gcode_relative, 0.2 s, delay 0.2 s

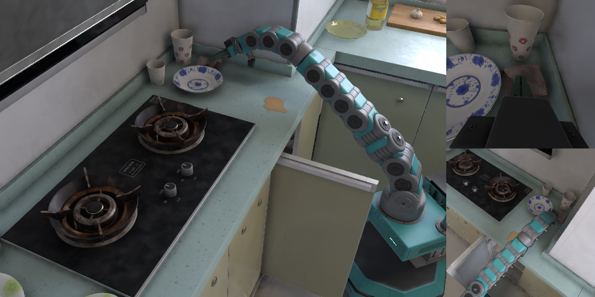R 589 -674 854, 54 -60 -58, -74 -67 0, 2. Camera 1133 918 1782, -27 -72 -64, -94 34 1

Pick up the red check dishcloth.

G91 G1 X-14.3 Y21.7 Z38.6 A-0.8 B-1.2 C0.7 S0.0
